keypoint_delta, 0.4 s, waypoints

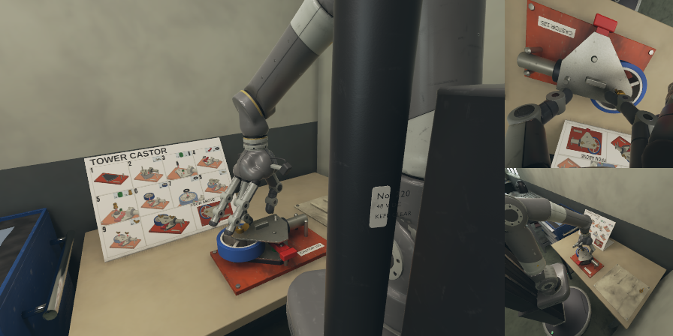R -1 324 624, -1 100 0, -73 0 -69, 54, tips 0 -40 176, 30 125 157, 0 37 178, -30 125 157. Base. Camera 435, -2 31 95, 100 6 0

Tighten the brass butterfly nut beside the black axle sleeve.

R475501472489500500512501498t500503500i500499500m500494500r500500500 B500500500
